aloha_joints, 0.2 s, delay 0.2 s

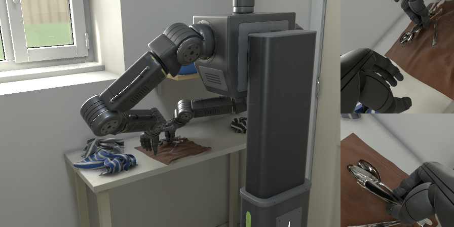R joints 30 13 -64 80 -3 -62 67, 518 -5 829, 5 3 -100, 100 0 5, 0, tips 14 30 103, 17 40 105, 3 41 105, -10 48 102, -23 74 92. L joints 23 52 -72 117 -2 -51 71, 400 141 862, 9 -8 -99, -96 25 -10, 27, tips 12 -20 104, 18 -59 105, 3 -59 105, -10 -60 102, -23 -61 92. Torso joints 852. Base. Camera -798 792 1420, 82 -50 -29, -53 -85 -3
[0.408, 0.905, -1.262, 2.045, -0.042, -0.892, 1.235, 0.33, 0.012, -0.020, 0.104, 0.018, -0.059, 0.105, 0.003, -0.059, 0.105, -0.010, -0.060, 0.102, -0.023, -0.061, 0.092, 0.526, 0.223, -1.112, 1.388, -0.053, -1.087, 1.167, 0.00, 0.014, 0.030, 0.103, 0.017, 0.040, 0.105, 0.003, 0.041, 0.105, -0.010, 0.048, 0.102, -0.023, 0.074, 0.092, 0.852, 0.000, 0.000, 0.000]

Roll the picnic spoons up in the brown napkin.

[0.408, 0.905, -1.262, 2.046, -0.041, -0.893, 1.235, 0.33, 0.012, -0.020, 0.104, 0.018, -0.059, 0.105, 0.003, -0.059, 0.105, -0.010, -0.060, 0.102, -0.023, -0.061, 0.092, 0.535, 0.224, -1.138, 1.368, -0.052, -1.070, 1.193, 0.00, 0.016, 0.046, 0.096, 0.016, 0.027, 0.098, 0.004, 0.037, 0.103, -0.010, 0.047, 0.101, -0.023, 0.075, 0.091, 0.852, 0.000, 0.000, 0.000]
